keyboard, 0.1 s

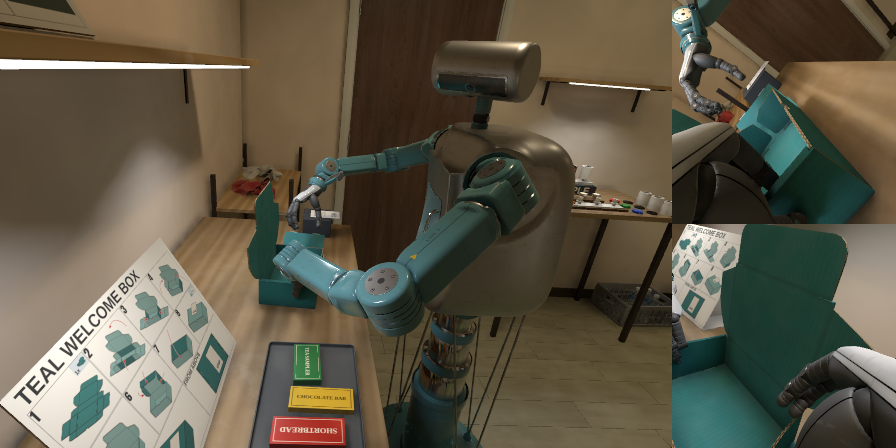R -59 476 1153, 18 86 -48, -89 -6 -45, 64, tips 15 7 124, 21 86 125, 4 86 125. L -66 560 884, -13 97 22, -7 21 -98, 0, tips 15 -37 123, 16 -56 124, 7 -44 64. Base. Camera 611, 3 38 93, 100 -7 0

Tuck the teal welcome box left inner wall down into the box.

R> d2 r1 w6 i3 q2 j2 L> thumb 0 1 0 index 0 -1 1
